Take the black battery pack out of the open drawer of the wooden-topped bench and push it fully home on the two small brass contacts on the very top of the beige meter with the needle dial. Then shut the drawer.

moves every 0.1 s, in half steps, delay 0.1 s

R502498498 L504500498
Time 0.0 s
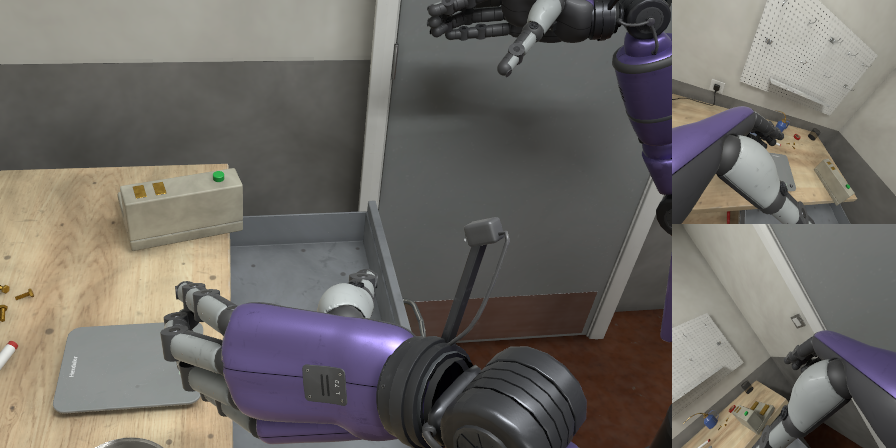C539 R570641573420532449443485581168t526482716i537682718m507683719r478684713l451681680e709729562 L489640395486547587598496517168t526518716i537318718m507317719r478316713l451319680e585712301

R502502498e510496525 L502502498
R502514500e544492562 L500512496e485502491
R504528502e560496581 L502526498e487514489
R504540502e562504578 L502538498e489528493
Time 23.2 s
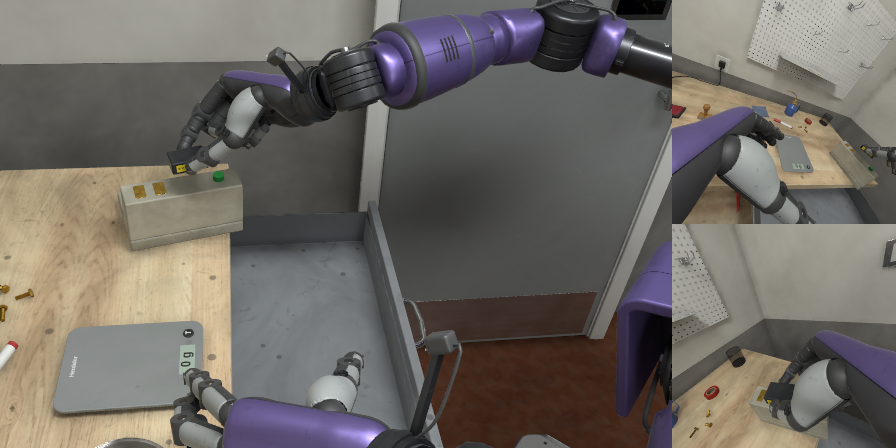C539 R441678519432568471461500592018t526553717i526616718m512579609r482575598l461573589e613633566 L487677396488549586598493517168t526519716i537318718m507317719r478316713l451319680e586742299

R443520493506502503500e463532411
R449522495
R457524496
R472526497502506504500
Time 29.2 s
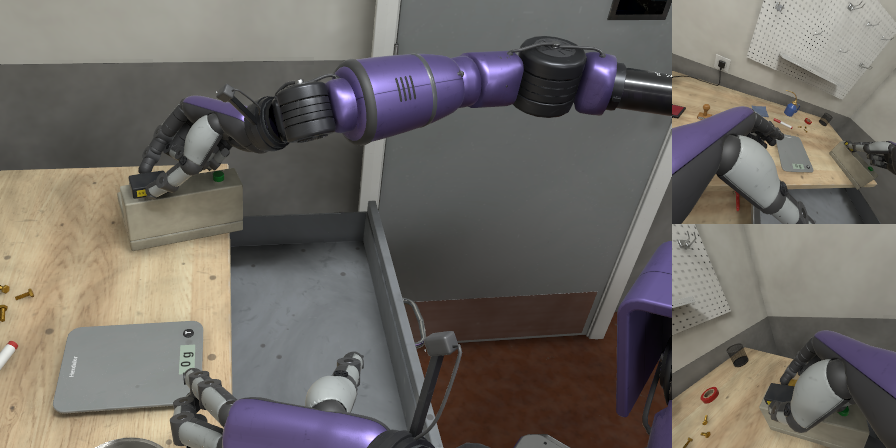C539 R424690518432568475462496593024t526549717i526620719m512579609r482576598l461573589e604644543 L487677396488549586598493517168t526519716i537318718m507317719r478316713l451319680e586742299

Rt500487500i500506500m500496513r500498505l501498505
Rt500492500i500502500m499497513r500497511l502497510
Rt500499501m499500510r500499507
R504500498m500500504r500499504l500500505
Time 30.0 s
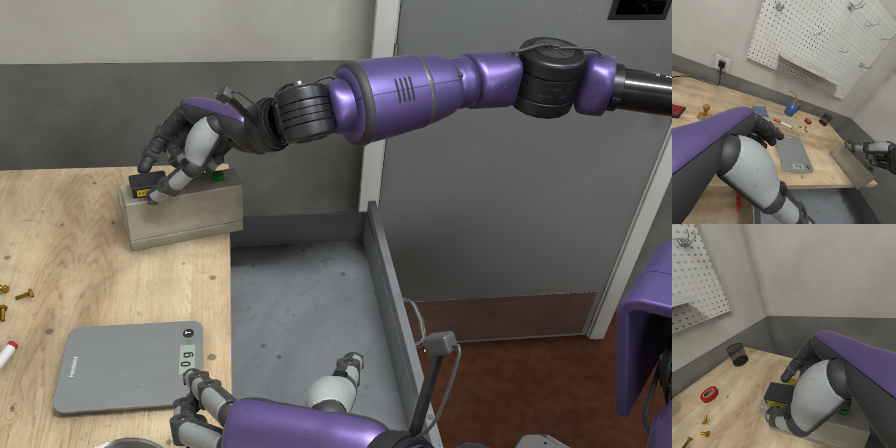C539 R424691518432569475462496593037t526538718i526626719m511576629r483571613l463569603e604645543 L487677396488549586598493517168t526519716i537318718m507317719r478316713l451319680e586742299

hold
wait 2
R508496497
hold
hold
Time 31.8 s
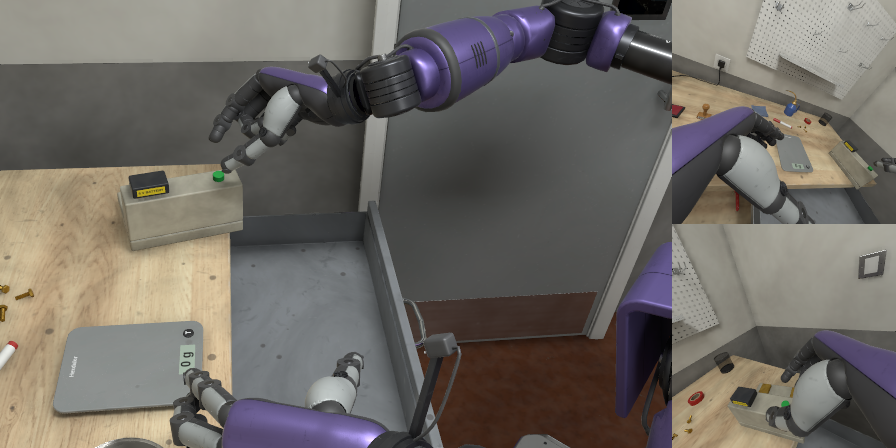C539 R459679528429567477464493593037t526538718i526626719m511576630r483570615l463569605e621636581 L487678396489549586598493517168t526519716i537318718m507317719r478316713l451319680e586743299

R603514522e551512569
R602530518501496492500e550518564 Le485490493
R596534515e550518558
R595534511503496494500e547520552
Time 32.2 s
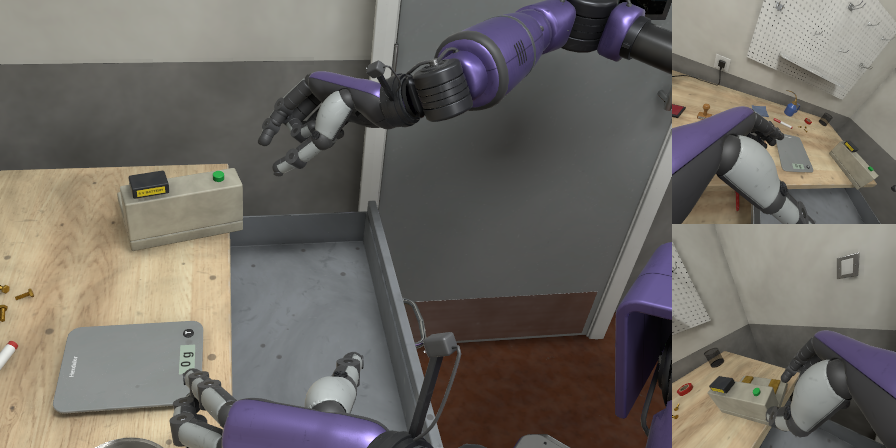C539 R482683533430567477462492592037t526538718i526626719m511576630r483570615l463569605e633637598 L487677396489549586598493517168t526518716i537318718m507317719r478316713l451319680e586743298

R599544507507496493500e545518546
R595550501513494493500e538516537
R592550497517492492500e535514533
R592558493519492492500e526514524
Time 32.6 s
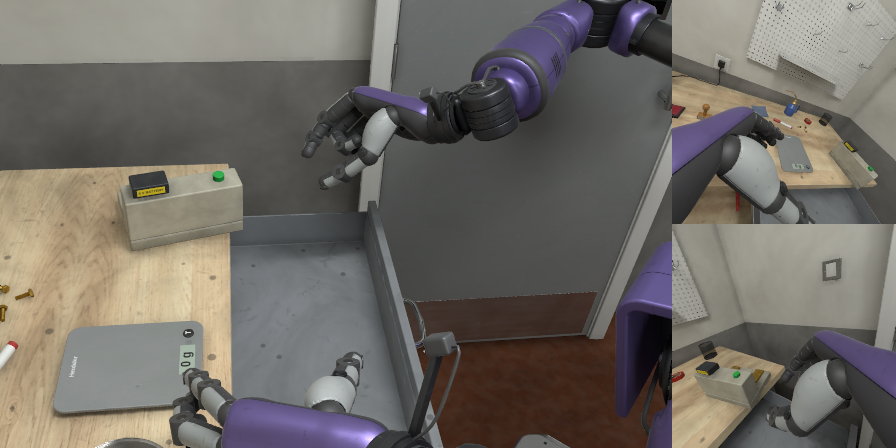C539 R503692535431569480459486590037t526538718i526626719m511576630r483570615l463569605e644639608 L487677396489549586598493517168t526519716i537318718m507317719r478316713l451319680e586742298

R586560492522492494500e522514520
R583566488522492494500e515518515
R583566486522492494500e513520513
R583570484521492492500e509524509
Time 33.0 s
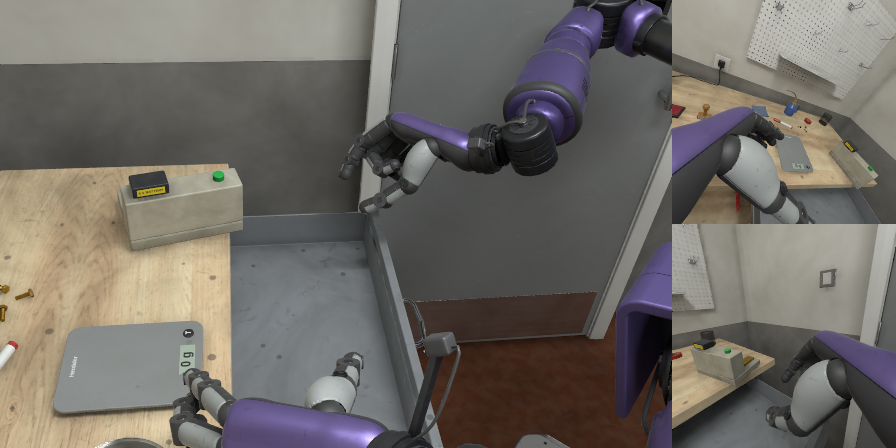C539 R522705534432573487454472584037t526538718i526626719m511576630r483570615l463569605e649641613 L487677396489549586598493517168t526519716i537318718m507317719r478316713l451319680e586742298

R580570480522492494500e502528504
R578574480522492494500e496530496
R577574481522494494500e492530497
R578574478520494494500e487530491
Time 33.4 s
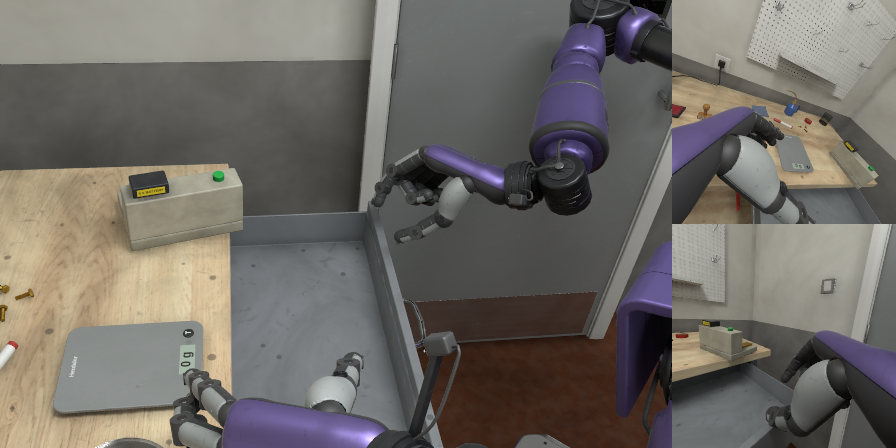C539 R539720531434575496449459576037t526538718i526626719m511576630r483570615l463569605e649646613 L487677396489549586598493517168t526518716i537318718m507317719r478316713l451319680e587742298

R578576478522492494500e487534489
R574576479522492494500e485538485
R572580479522494494500e495572492
R550588479518496494500e499590490
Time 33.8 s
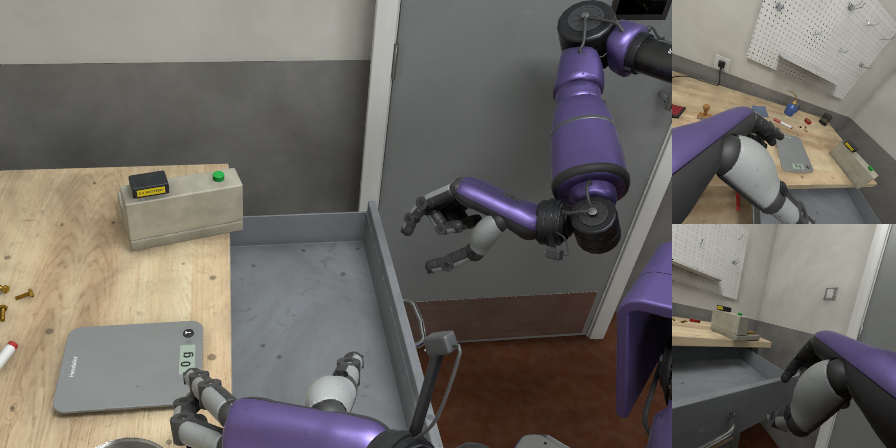C539 R556736528434575504444448565037t526538718i526626719m511576630r483570615l463569605e644653609 L487677396489549586598493517168t526519716i537318718m507317719r478316713l451319680e586742298

R522598478514496495500e492580481
R490590481508496495500e507580487
R470570485e530588503
R469546493e539576510
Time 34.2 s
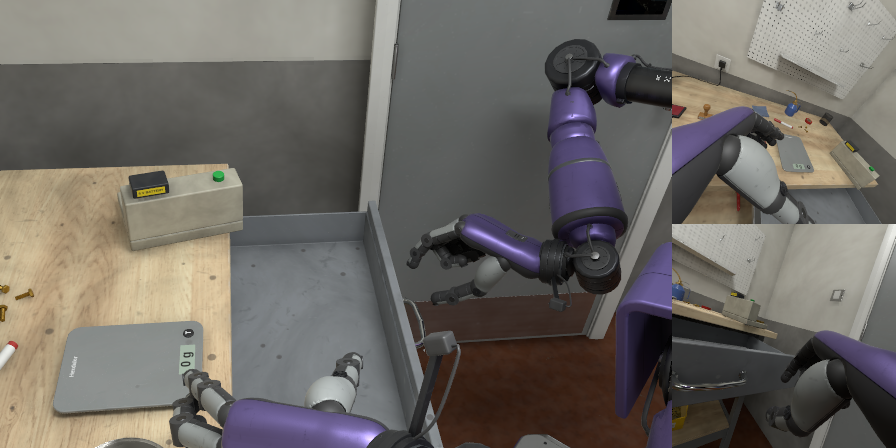C539 R558756524436576510442443558037t526538718i526626719m511576630r483570615l463569605e642673604 L487677396488549586598493517168t526518716i537318718m507317719r478316713l451319680e586742298

R478526496e529542511
R488510497e519516508
Re513502509
hold
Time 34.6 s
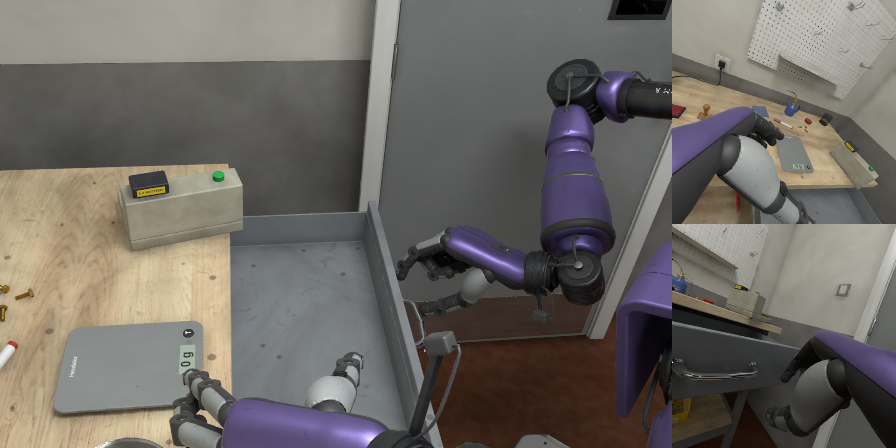C539 R553761523437577509441444559037t526538718i526626719m511576630r483570615l463569605e646684604 L487677396488549586598493517168t526519716i537318718m507317719r478316713l451319680e586742298

hold
hold
hold
R488500497
R475500494
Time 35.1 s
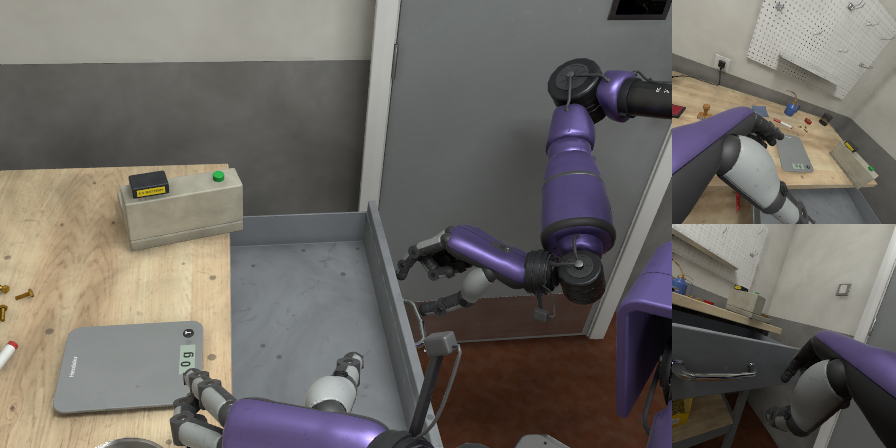C539 R554761524437577509441445559037t526538718i526626719m511576630r483570615l463569605e647684605 L487677396488549586598493517168t526519716i537318718m507317719r478316713l451319680e586742298

R469498495500500502500
R469498495
R465498493500500504500e501516494
R451502489501498506500i501504502e507534491
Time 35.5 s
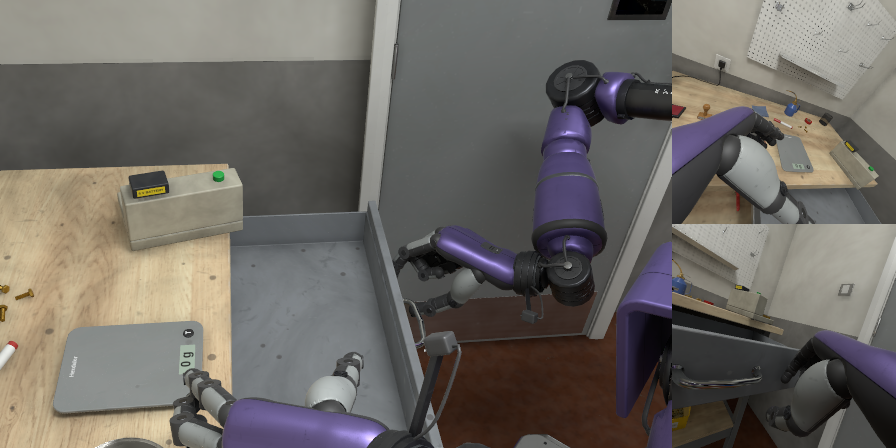C539 R548761523436576509442444559035t526538718i525623718m511576630r483570615l463569605e645685603 L488677396488549586598493517168t526519716i537318718m507317719r478316713l451319680e586742298

R432504482501496508500e507540487
R422504483501496510500i501507502e512556483
R412506484501496512500i502507502m499500500e520572478
R406506485501494514500i502508502e505556471
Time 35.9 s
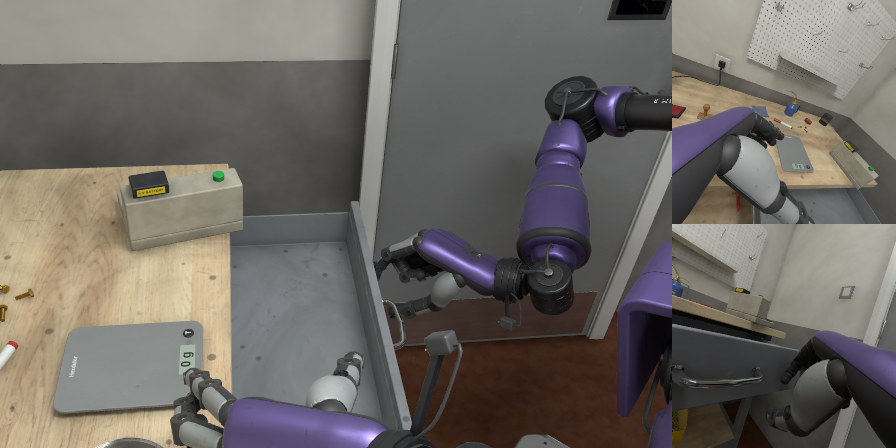C539 R536761522433573511445441559035t526538718i525622719m511576630r483570615l463569605e646694599 L488677396488549586598493517168t526519716i537318718m507317719r478316713l451319680e586742298

R400506483502494516500i502508502e483526465
R400504483500494516500i502509502e470512463
R400504483502494516500i502509502e468508459
R402502483501494514500i501510502e465508453
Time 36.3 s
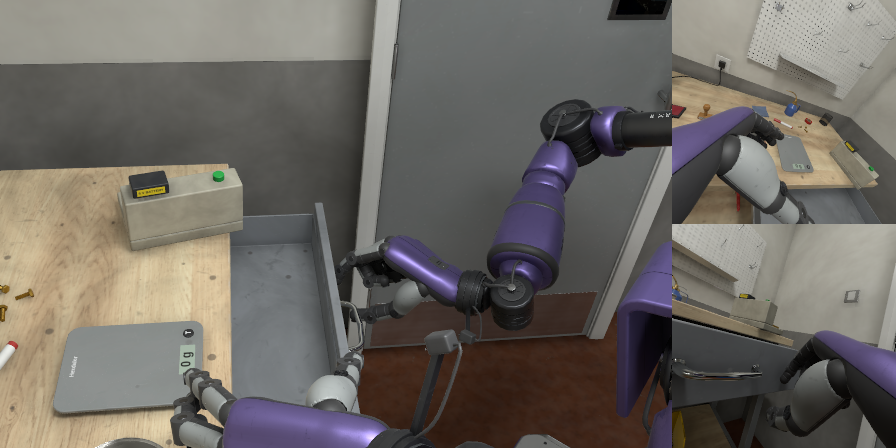C539 R516763519426566512451435558035t526538718i527623719m511576630r483570615l463569605e643703591 L488677396488549586598493517168t526519716i537318718m507317719r478316713l451319680e586742298

R402500483501496514500e465506449
R402500483501496514500i500511501e463508445
R400498483501496514500e466514441
R400498483501494512500e484540435
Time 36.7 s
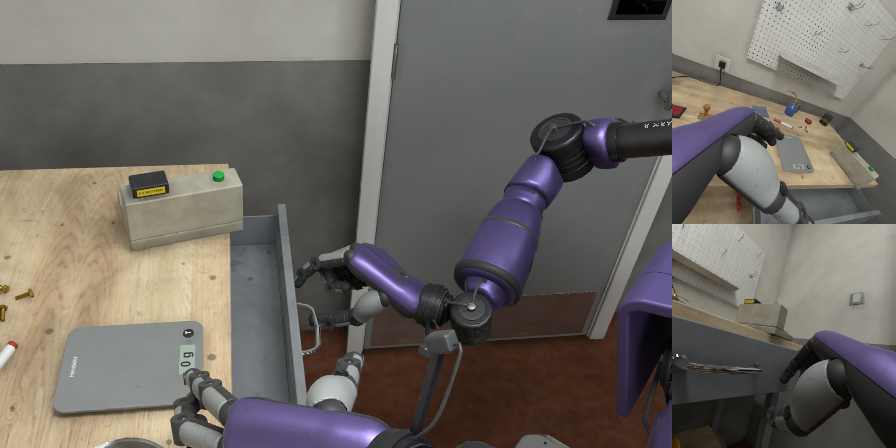C539 R495764517420558513458430557036t526538718i527623720m511576630r483570615l463569605e635705579 L488677396488549586598493517168t526519716i537318718m507317719r478316713l451319680e586742298

R400496483503494512500i500512501e501566428
R404496483503496512500i500513502e504572415
R414496484501496510500i501514502e498558414
R422494487m499500500e492538418
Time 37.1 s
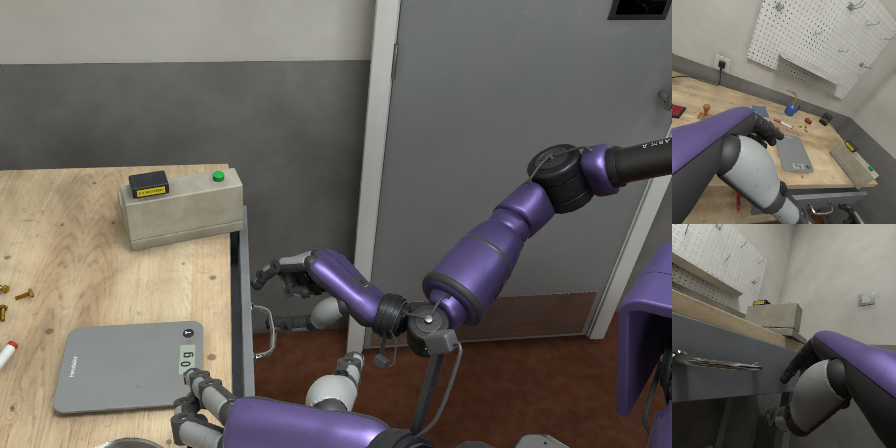C539 R473765514416553513463426556036t526538718i527623719m511576630r483570615l463569605e634717563 L488677396488549586598493517168t526519716i537318718m507317719r478316713l451319680e586742298

R435492490e487522427
R447494489i500514502e478504438
R459496490i500514501
R465494493
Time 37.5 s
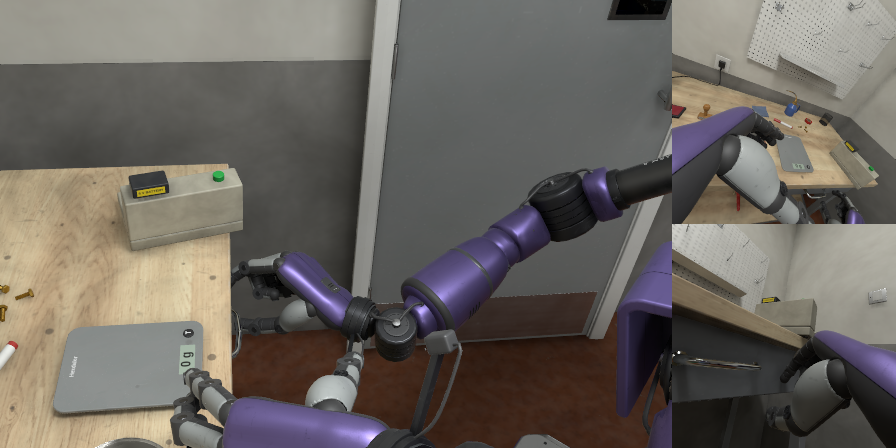C539 R459765513415551513464426556036t526538718i527625720m510576630r483570615l463569605e632723549 L488677396488549586598493517168t526519716i537318718m507317719r478316713l451319680e586742298

R471492495
R478492496i499512501
R484494496
R484496496i499509502
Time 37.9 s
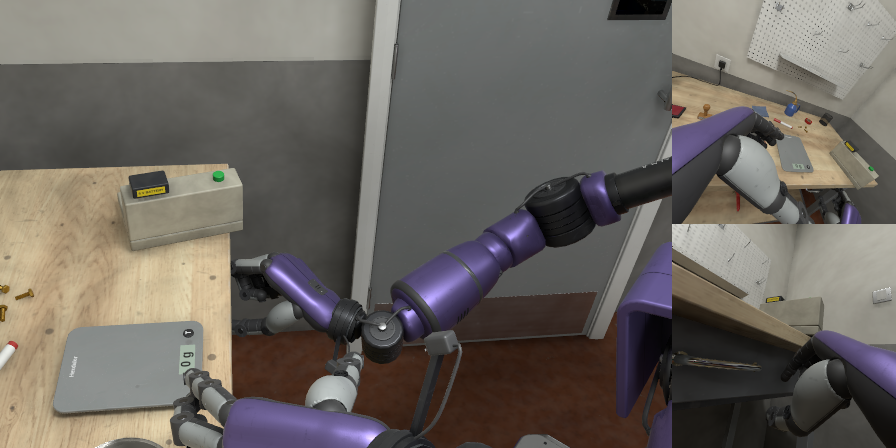C539 R453764512414550512465425556038t526538718i527628719m510576630r483570615l463569605e629721543 L488677396488549586598493517168t526519716i537318718m507317719r478316713l451319680e586742298

R484496496i500509502
hold
Ri501510502m499501501
hold
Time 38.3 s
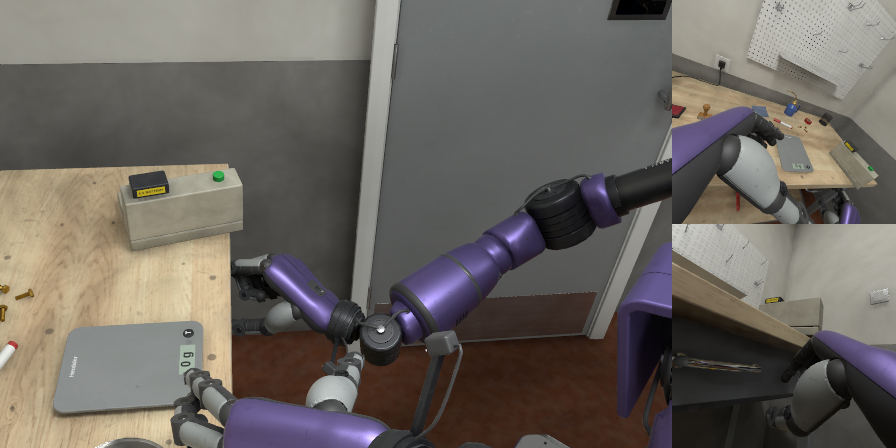C539 R453764512414549514467425557037t526538718i526626719m510575629r483570615l463569605e628721542 L488677396488549586598493517168t526519716i537318718m507317719r478316713l451319680e586742298

R487498495i502510502
R504498498m498501501
R524496500
R551492505e523508554
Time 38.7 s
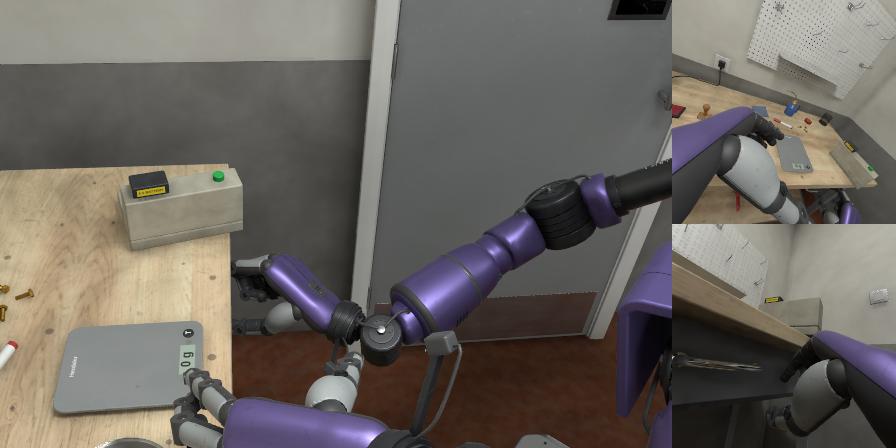C539 R454764512414549513466425557038t526538718i528629720m509576629r483570615l463569605e629722543 L487677396488549586598493517168t526519716i537318718m507317719r478316713l451319680e586742298

R575494509i500495499e537516569
R590492512i501491499e547520572
R591492511i501491499e560534561
R583490510e564544542
